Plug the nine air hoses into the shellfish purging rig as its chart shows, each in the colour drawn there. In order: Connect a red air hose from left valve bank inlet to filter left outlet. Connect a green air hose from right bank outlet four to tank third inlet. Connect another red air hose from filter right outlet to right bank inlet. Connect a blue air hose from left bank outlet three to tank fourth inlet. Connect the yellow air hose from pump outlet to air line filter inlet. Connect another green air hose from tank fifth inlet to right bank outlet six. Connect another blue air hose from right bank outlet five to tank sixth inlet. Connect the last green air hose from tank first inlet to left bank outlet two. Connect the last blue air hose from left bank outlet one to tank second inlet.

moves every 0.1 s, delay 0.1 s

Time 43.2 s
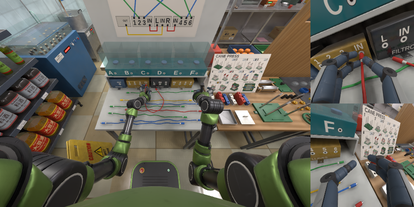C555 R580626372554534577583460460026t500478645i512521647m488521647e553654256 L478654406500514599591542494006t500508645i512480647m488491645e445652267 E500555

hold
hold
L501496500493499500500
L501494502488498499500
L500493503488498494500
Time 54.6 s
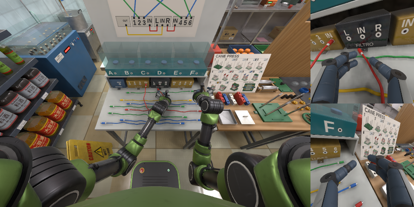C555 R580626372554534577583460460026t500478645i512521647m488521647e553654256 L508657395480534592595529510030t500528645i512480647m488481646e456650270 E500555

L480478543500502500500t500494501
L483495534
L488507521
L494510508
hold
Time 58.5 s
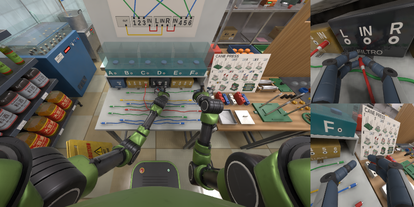C555 R580626372554534577583460460026t500478645i512521647m488521647e553654256 L504663408468534589593528522007t500508644i512481647m488487646e461646281 E500555

Lt500491497m500525488
hold
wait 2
L500496498
L501491496
L503486492
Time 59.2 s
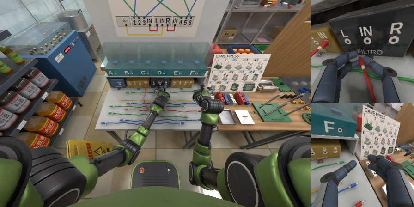C555 R580626372554534577583460460026t500478645i512521647m488521647e553654256 L505663408469534589593528522008t500509645i512481647m488489646e461646281 E500555

L504485487
L506489481
L508494477
L509498476
L509501476
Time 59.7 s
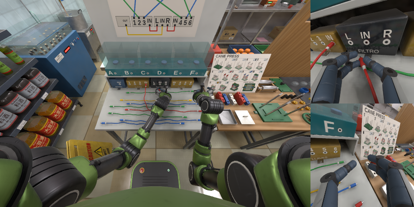C555 R580626372554534577583460460026t500478645i512521647m488521647e553654256 L507659401469534589593528522008t500510646i512481647m488489646e461647278 E500555

L507504480
L505507485
L503511490
L502511493
L501508496
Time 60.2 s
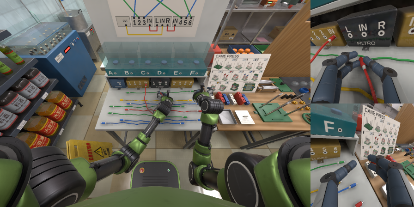C555 R580626372554534577583460460026t500478645i512521647m488521647e553654256 L510662395469534589593528522008t500510646i512481647m488489646e460649273 E500555

hold
hold
hold
L499500499499501502500t500495498m500512495
L499500499498503504500t500499500m500501500
L499499499498504507500t500501500i500498500m500499500
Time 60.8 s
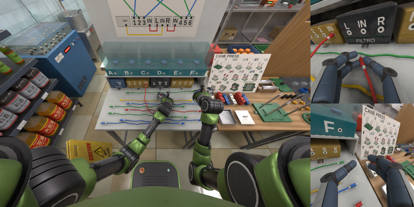C555 R580626372554534577583460460026t500478645i512521647m488521647e553654256 L510663394469534589593529522009t500510646i512481647m488489646e460649272 E500555

L499499499497504508500t500502500i500497500m500498500
L499499499498503506500t500503499i500497500m500498499
L499500499i500500499
L499501499500501501500i500503500
L499502499i500505500
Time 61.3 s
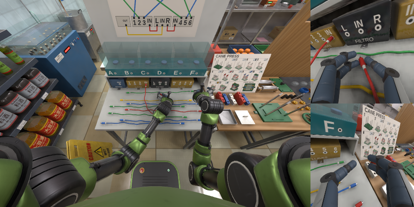C555 R580626372554534577583460460026t500478645i512521647m488521647e553654256 L510663394470534589591537516015t500514645i512478647m488486646e460649272 E500555

L499503499
L499503499
L499503499t500501501
L499503499
L499503499499500501500
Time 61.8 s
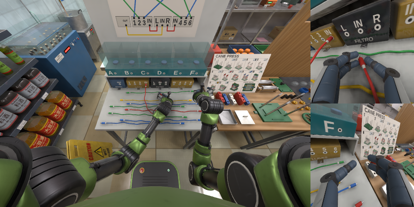C555 R580626372554534577583460460026t500478645i512521647m488521647e553654256 L510664394470534589591537516012t500513645i512483647m488485646e460649273 E500555

Lt500502501
hold
Lt500503501
hold
Lt500501500i500497500m500510498
Lt500489497m500516495
Lt500480492m500517493
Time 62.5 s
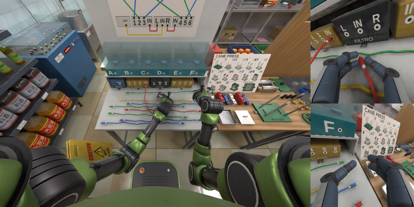C555 R580626372554534577583460460026t500478645i512521647m488521647e553654256 L511664394470534589591538516011t500513645i512482647m488488645e460649273 E500555

Lm500518491
Lt500484493m500519490
Lt500487494m500522490
Lt500488494
hold
Lm500522489
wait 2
L498498492t500494497m500512495
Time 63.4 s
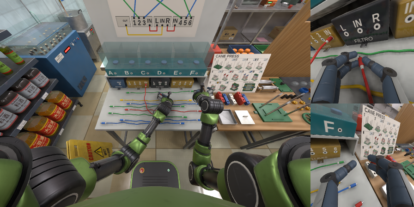C555 R580626372554534577583460460026t500478645i512521647m488521647e553654256 L511664394470534589591538516007t500507644i512480647m488487646e460649273 E500555

L497492486t500499500m500500501
L497478483t500501500i500498500m500499500
L496465488500501499500t500502500i500497500m500498500
L496464502501504495500t500504500i500495500m500497499
L494474514502508492500t500511500i500494500m500494500
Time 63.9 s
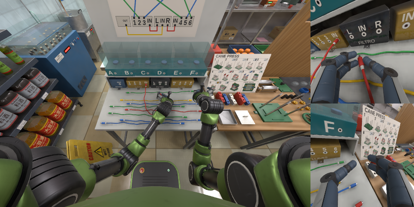C555 R580626372554534577583460460026t500478645i512521647m488521647e553654256 L510657390471534589591538515012t500510645i512478647m488484646e459650270 E500555

L495489517503508492500t500511500i500498500
L496499513503507493500i500502500m500497500
L498503505t500504501i500504500
L499502501
Li500502500
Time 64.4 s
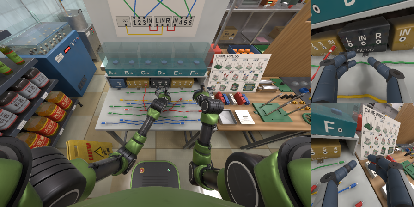C555 R580626372554534577583460460026t500478645i512521647m488521647e553654256 L509653395483534592596529507027t500522645i512477647m488479646e457650271 E500555

hold
hold
hold
L503494493
L507489487500502500500
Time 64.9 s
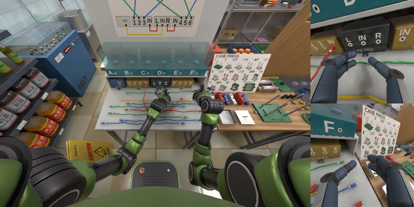C555 R580626372554534577583460460026t500478645i512521647m488521647e553654256 L509653395483534593596528507026t500522646i512479647m488479646e456650271 E500555

L513483481500507500500
L516481480500513500500
L520481481500519500500
L522482484500522500500
L524485487500523500500
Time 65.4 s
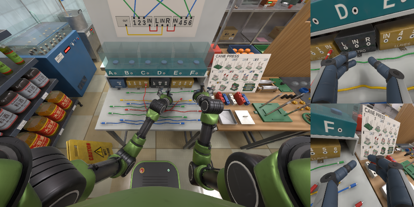C555 R580626372554534577583460460026t500478645i512521647m488521647e553654256 L515647388497534594595529492026t500522646i512479647m488479646e455651269 E500555

L525486489500523499500
L527489491500524500500
L528491493500524500500
L528494495500524500500
L528496496500523499500
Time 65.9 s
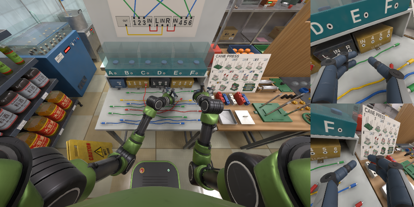C555 R580626372554534577583460460026t500478645i512521647m488521647e553654256 L528642384529534589587529460026t500522646i512479647m488479646e455650271 E500555

L528499497500524499500
L527502498500524500500
L525506500500524500500
L524509500500523500500
L522513501500523500500
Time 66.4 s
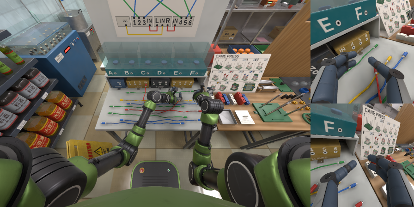C555 R580626372554534577583460460026t500478645i512521647m488521647e553654256 L540643383558534574568528433026t500522646i512479647m488479646e458647280 E500555

L519516501500523500500
L516520501500523500500
L512521501500521500500
L508518501500517500500
L505513500500512500500
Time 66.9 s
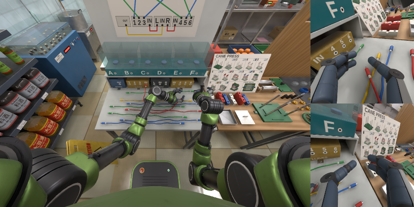C555 R580626372554534577583460460026t500478645i512521647m488521647e553654256 L548651383579534551543529414026t500522646i512479647m488479646e461642291 E500555

L502507499
L501502499500503500500
hold
hold
hold
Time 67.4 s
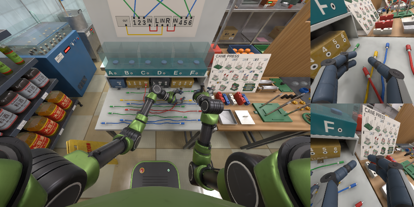C555 R580626372554534577583460460026t500478645i512521647m488521647e553654256 L549653383583534544536528411026t500522646i512479647m488479646e462639295 E500555

L498506498500498500500t500495500i500505500m500504500
L497512496500496500500
L496518494500494500500t500499500i500501500m500499500
L496518495500494500500t500492497i500505498m500505498
L497516496t500499500i500501500m500502500
L498514497
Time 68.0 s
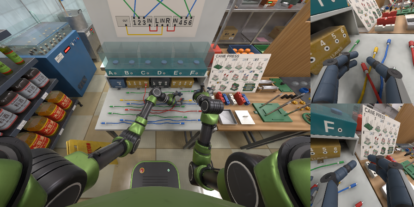C555 R580626372554534577583460460026t500478645i512521647m488521647e553654256 L548659382580534549541528413018t500517645i512483646m488482646e461641291 E500555

L499512498
L499511499
hold
L499505499
Lt500502500
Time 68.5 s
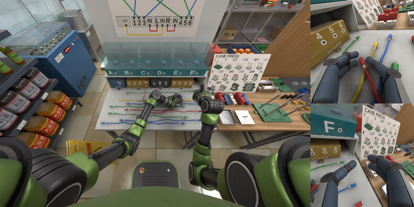C555 R580626372554534577583460460026t500478645i512521647m488521647e553654256 L548663382580533550542528414016t500516645i512483647m488483646e461642290 E500555

hold
hold
Lt500503501
Li500497500m500509500
Lm500517494
Lm500516494
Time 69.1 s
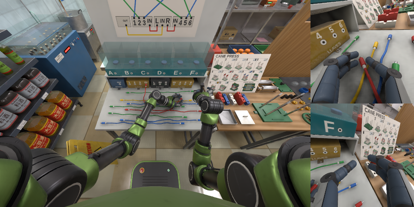C555 R580626372554534577583460460026t500478645i512521647m488521647e553654256 L548663382580533550542528414015t500516645i512483647m488485646e461642291 E500555

Lm500513493
Lm500517490
Lm500518490
Lm500517490
Lm500517489
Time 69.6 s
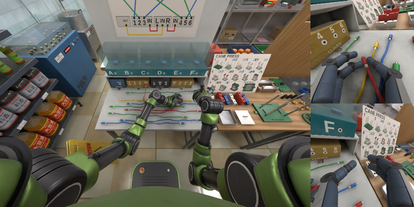C555 R580626372554534577583460460026t500478645i512521647m488521647e553654256 L548663382580533550542528414013t500519645i512481647m488497642e461642291 E500555

Lm500517489
hold
hold
Lt500481496m500505498
Lt500480495m500508497
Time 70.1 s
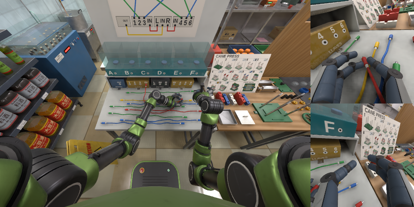C555 R580626372554534577583460460026t500478645i512521647m488521647e553654256 L548663382580533550542528414013t500519646i512480647m488498641e461642291 E500555

Lm500511495
Lm500517491
Lt500487495
hold
hold
